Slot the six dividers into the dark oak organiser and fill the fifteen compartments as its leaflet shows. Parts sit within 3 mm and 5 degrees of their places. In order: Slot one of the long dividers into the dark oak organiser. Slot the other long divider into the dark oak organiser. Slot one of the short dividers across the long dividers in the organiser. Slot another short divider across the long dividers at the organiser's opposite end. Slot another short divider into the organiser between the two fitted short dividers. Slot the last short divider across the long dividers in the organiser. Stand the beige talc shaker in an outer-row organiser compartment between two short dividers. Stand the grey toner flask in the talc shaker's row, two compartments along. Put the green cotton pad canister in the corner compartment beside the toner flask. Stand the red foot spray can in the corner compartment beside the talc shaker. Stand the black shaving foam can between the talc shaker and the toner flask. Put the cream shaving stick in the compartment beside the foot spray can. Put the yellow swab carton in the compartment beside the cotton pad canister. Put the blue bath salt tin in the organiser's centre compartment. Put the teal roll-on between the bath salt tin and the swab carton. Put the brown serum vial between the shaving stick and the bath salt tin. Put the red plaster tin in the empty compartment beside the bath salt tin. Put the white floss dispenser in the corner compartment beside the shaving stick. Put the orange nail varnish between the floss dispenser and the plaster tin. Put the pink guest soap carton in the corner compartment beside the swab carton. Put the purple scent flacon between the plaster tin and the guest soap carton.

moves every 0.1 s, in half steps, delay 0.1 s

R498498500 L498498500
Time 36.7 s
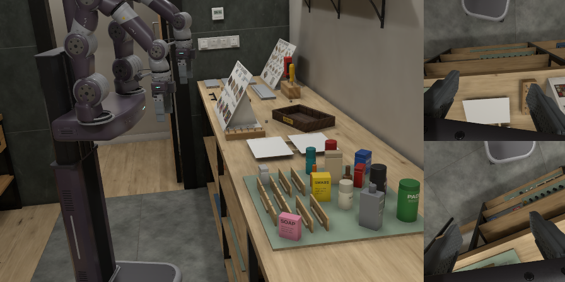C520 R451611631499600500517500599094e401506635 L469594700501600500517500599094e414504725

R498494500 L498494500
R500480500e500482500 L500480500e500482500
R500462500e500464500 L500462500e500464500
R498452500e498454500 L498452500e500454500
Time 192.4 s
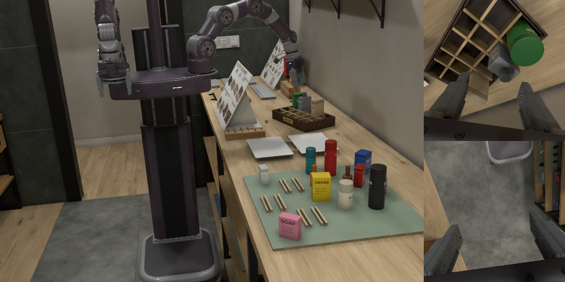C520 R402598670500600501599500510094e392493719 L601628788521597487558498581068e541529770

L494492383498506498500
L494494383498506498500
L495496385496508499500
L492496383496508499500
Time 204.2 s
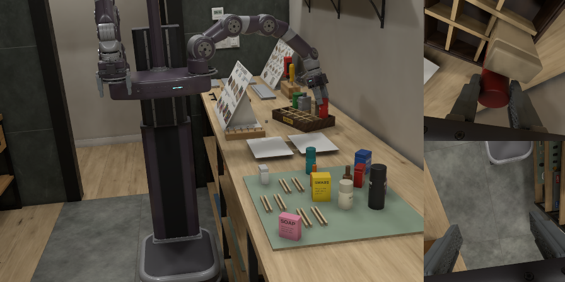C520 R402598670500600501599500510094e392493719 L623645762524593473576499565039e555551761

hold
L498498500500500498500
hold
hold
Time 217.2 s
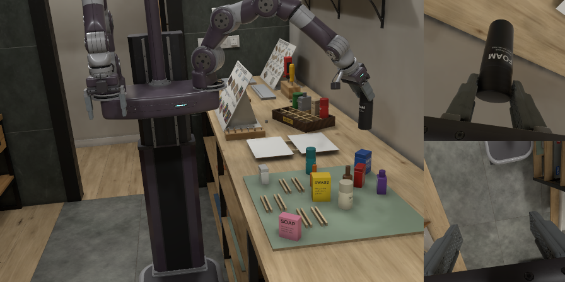C520 R410598598500600501600500510094e400493648 L633606649552581526454501589045e547521652

L510486641502466500500
L508486639502466500500
L504486640502466500500
L500486638502466500500
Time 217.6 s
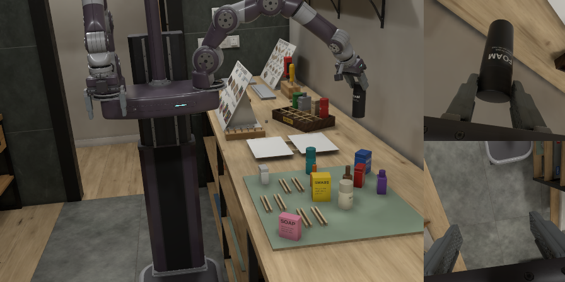C520 R410598598500600501600500510094e400493648 L635604678544581538434500575045e551522663

L496486639502466498500
L494488638502466498500
L488486639500468500500
L483488638500468500500
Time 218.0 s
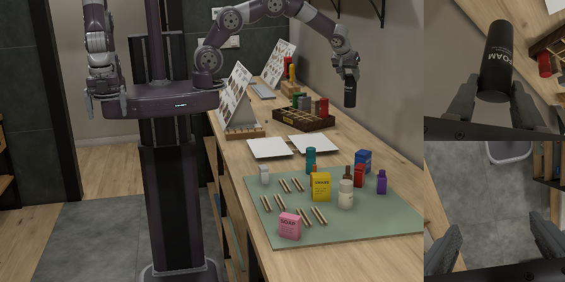C520 R410598599500600501600500510094e400493648 L634603707534581548418500557045e554525675

L479486638502468498500
L475486635502470500500
L469488634502472500500
L464490633502472500500
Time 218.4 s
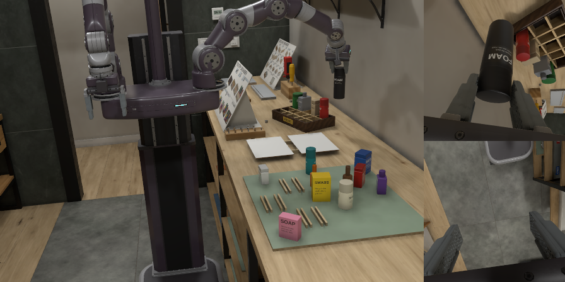C520 R410598599500600501600500510094e400493648 L630600736522581554407500538045e555530688

L461492629502472500500
L457492626502474500500
L454498621502478498500
L455508604502482498500
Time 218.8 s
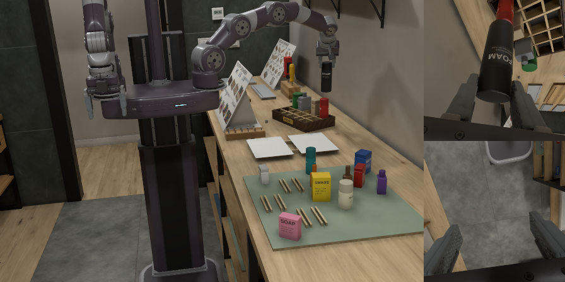C520 R410598599500600501600500510094e400493648 L622600764511581557402500519045e555537701

L460524587502484500500
L468550565502488500500
L474574546502492500500
L483588528
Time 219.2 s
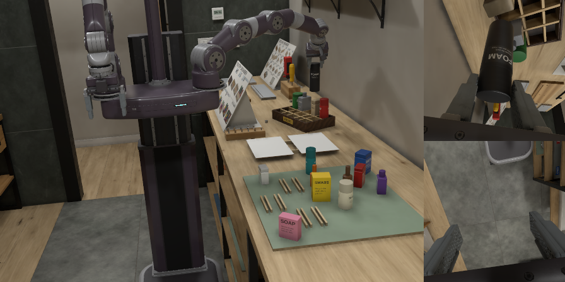C520 R410598599500600501600500510094e400493648 L614608781506581558400500509045e555548710

L490588512502498500500
L493574505
L494554501
L496528499
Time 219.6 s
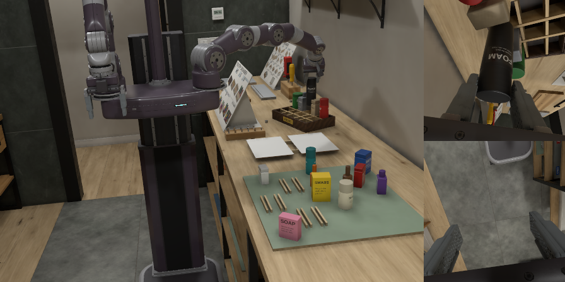C520 R410598599500600501600500510094e400493648 L613625784504581559400500507045e556559712

hold
hold
hold
hold
hold
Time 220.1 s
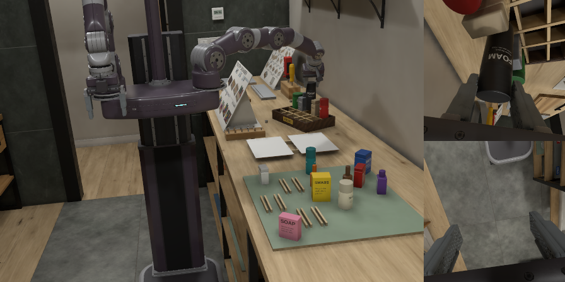C520 R410598599500600501600500510094e400493648 L612628785505581559400500508045e556560712

L499496494
hold
L499496494
hold
hold
